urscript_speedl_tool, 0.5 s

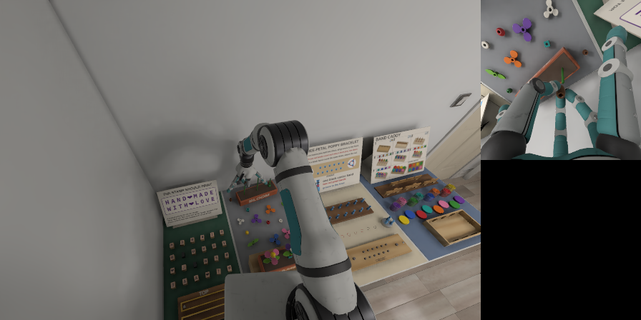R 29 845 637, 0 100 0, -25 0 97, 11, tips 0 -14 147, 101 -33 139, 8 11 147, -8 10 147, -101 -33 139. Base. Camera 1009, 0 73 69, 100 0 0

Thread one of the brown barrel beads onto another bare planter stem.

speedl(in_tool([0.007, 0.002, 0.005, 0.00, 0.00, 0.00]), a=5)
rq_move(255)
set_thumb([0.000, 0.000, 0.000])
set_index([0.000, 0.000, 0.000])
set_middle([0.000, 0.000, 0.000])
set_ring([0.000, 0.000, 0.000])
set_little([0.002, 0.000, 0.000])
set_base([0.000, 0.000, 0.000])
